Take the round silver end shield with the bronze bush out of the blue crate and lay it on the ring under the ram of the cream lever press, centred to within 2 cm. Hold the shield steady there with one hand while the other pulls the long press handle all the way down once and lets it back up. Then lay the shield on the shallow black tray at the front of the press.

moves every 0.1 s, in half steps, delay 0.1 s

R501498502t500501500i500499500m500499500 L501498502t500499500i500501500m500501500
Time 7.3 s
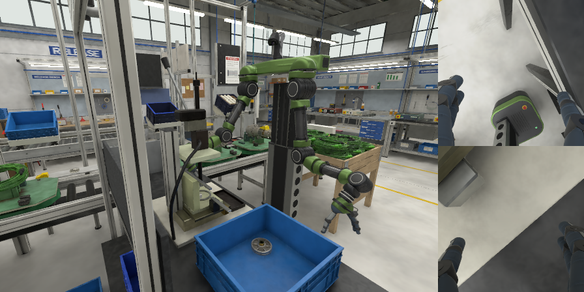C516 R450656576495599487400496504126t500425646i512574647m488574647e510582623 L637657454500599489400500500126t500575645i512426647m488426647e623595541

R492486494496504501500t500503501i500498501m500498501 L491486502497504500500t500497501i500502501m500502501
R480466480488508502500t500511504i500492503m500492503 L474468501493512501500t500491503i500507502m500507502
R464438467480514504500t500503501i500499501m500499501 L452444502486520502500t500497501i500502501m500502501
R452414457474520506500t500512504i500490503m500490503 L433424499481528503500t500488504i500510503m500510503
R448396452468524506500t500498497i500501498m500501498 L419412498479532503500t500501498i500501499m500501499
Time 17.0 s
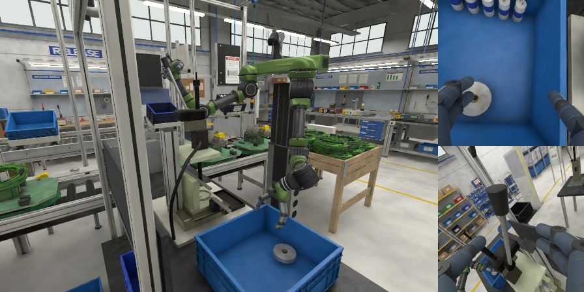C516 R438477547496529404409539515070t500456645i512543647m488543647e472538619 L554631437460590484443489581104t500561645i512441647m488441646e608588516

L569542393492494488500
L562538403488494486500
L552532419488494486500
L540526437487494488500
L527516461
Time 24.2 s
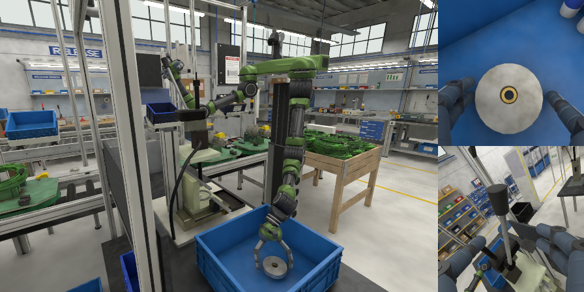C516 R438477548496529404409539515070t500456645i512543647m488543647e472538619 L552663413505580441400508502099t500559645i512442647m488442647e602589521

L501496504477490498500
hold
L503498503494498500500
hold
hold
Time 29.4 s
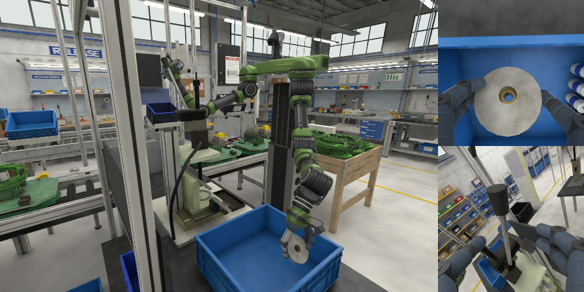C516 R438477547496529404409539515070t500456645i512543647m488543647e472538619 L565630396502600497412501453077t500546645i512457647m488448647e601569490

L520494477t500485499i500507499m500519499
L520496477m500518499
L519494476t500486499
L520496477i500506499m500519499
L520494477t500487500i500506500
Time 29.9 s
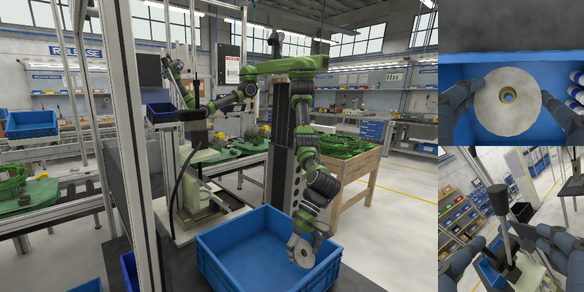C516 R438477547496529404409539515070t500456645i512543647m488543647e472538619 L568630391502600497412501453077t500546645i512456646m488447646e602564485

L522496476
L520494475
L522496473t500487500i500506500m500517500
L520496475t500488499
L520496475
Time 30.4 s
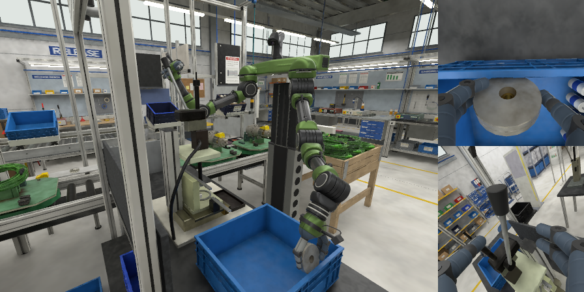C516 R438477547496529404409539515070t500456645i512543647m488543647e472538619 L572629386502600497412501453074t500546646i512463647m488447646e603556479

L520496477t500489499m500519500
L514494485
hold
L504494502
hold
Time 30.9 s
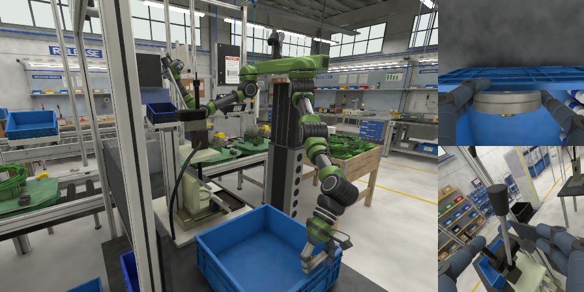C516 R438477547496529404409539515070t500456645i512543647m488543647e472538619 L574629382502600497412501453073t500546645i512463647m488447646e604548474

hold
hold
L493496516
L483496533
L467496554
L453496574
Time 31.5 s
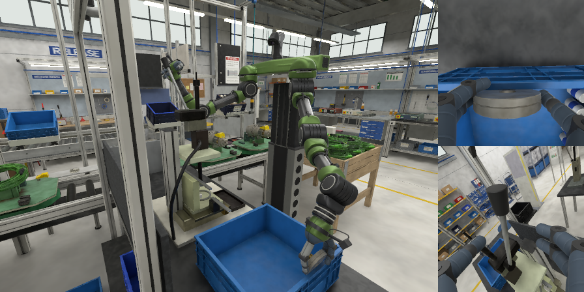C516 R438477547496529404409539515070t500456645i512543647m488543647e472538619 L573630384502600497412501453073t500546645i512463647m488447646e603556479

L440500593501500502500
L432508608504500502500
L427522615508500506500
L424536615512500508500
L427550612518500511500
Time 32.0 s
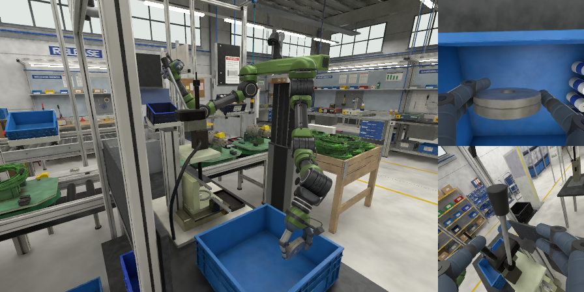C516 R438477547496529404409539515070t500456645i512543647m488543647e472538619 L562631400501600498412500453073t500546645i512464647m488447646e601571493

L431560607519500513500
L440574590521500516500
L453584571523500517500
L469586550524500516500
L482580531520500514500
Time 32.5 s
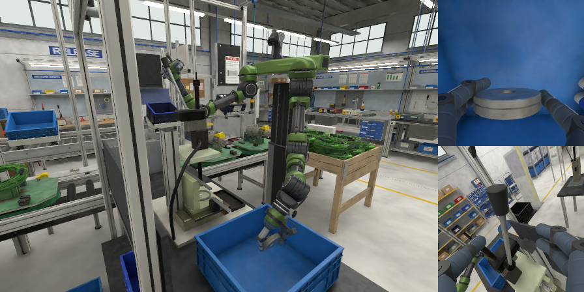C516 R438477547496529404409539515070t500456645i512543647m488543647e472538619 L548646421491599513412498453073t500546645i512464647m488447646e598578502

L492564518515500511500
L498550510
L501540507
L501534504501500502500t500492500m500514500
L501522504t500497500m500505500
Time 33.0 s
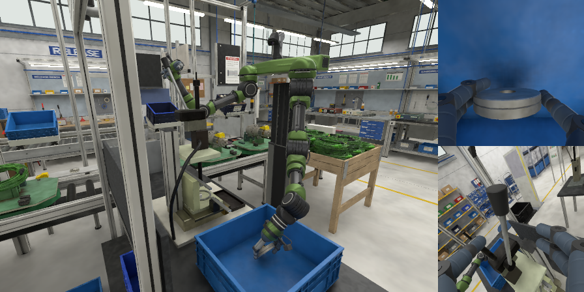C516 R438477547496529404409539515070t500456645i512543647m488543647e472538619 L546658424486597521412497453073t500546645i512464647m488447646e597574497

Lt500501500i500499500m500499500
Lt500502500i500498500m500498500
Lt500503500i500496500m500497500
Lt500504500i500495500m500496500
Lt500512500i500478500m500488500
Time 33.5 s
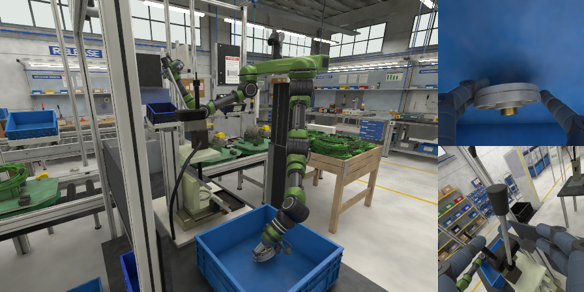C516 R438477547496529404409539515070t500456645i512543647m488543647e472538619 L546661424485597521412497453079t500549645i512460647m488444646e597572495

Lt500511500i500476499m500492500
Lt500507500i500482499m500498500
L501498504i500496499m500504500
Li500502500m500506500
Li500503500
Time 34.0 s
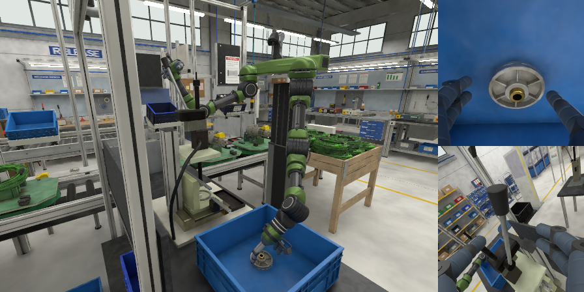C516 R438477548496529404409539515070t500456645i512543647m488543647e472538619 L546661424485597521412497453103t500559646i512439646m488439646e597572495

Li500502500
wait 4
L504496505
hold
hold
L501496504
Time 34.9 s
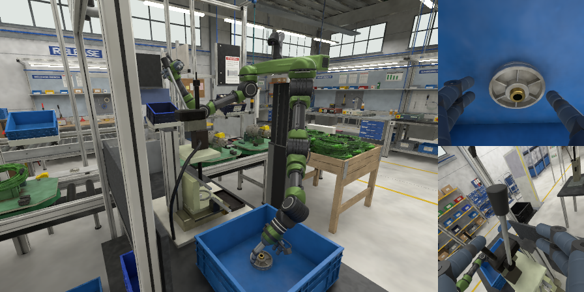C516 R438477547496529404409539515070t500456645i512543647m488543647e472538619 L546661424486597521412497453100t500559646i512441646m488442646e597573495

hold
hold
L501470504t500502500i500499500m500498500
L501442504
L503422503496508501500
L503422503491518502500i500499500
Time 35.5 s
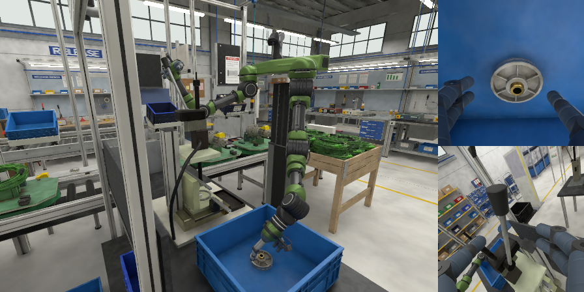C516 R438477547496529404409539515070t500456645i512543647m488543647e472538619 L546654424485597521412497454103t500561646i512441646m488440646e598576499

L502440506484530503500
L502462506481538503500
L501478504479544503500
L501486504477544504500
L501490504477544504500
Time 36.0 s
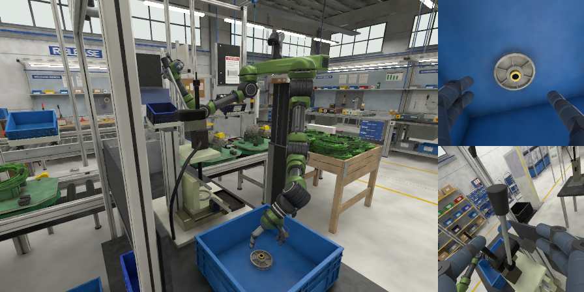C516 R438477547496529404409539515070t500456645i512543647m488543647e472538619 L546646424488599512403491477103t500561646i512440646m488440646e599578502

L504490505477544504500
L504488505476544502500
L504488505476544502500
L502488506477544504500
L502490506477546504500
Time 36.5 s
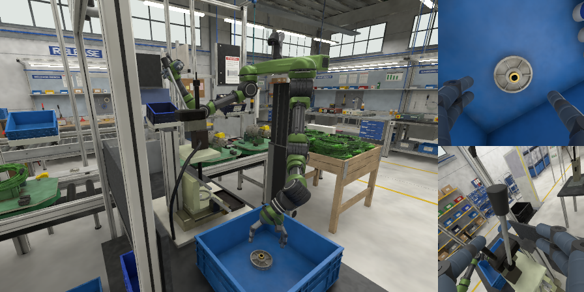C516 R438477548496529404409539515070t500456645i512543647m488543647e472538619 L546645424487599499401488509103t500561646i512440646m488440646e600580504

L504490505477546504500
L504490505477544504500
L504488505477544504500
L504488505477544504500
L504490505476544502500
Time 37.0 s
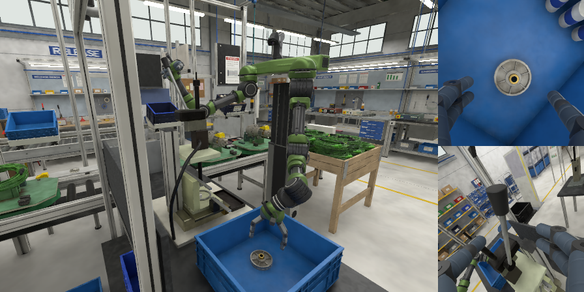C516 R438477547496529404409539515070t500456645i512543647m488543647e472538619 L547643425483598489408489537103t500561646i512440646m488440646e601581506

L504490505476544502500
L504490505476544502500
L504490505477544504500
L504490505479542503500
L504490505480538504500
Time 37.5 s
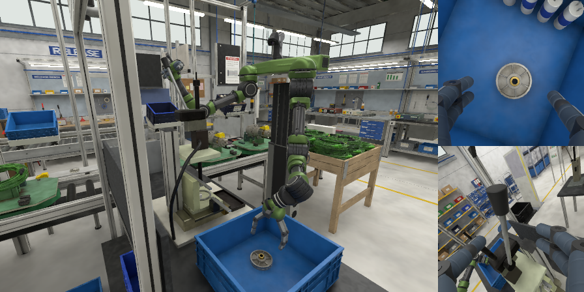C516 R438477547496529404409539515070t500456645i512543647m488543647e472538619 L547641425476595478425496567103t500561646i512440646m488440646e602582507

L504492505484532503500
L503494503487526503500
hold
L501496502
hold
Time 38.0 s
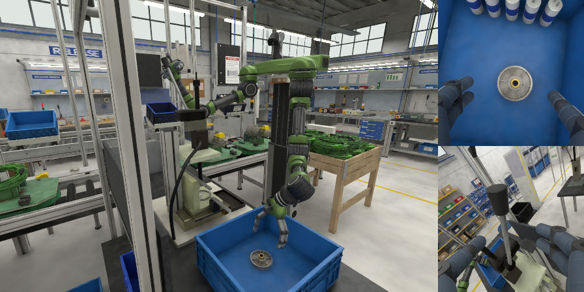C516 R438477547496529404409539515070t500456645i512543647m488543647e472538619 L547640425470592475437501578103t500561646i512440646m488440646e602583508

L503498503499502498500
hold
hold
L488522502m500501500
L476548500i500501500
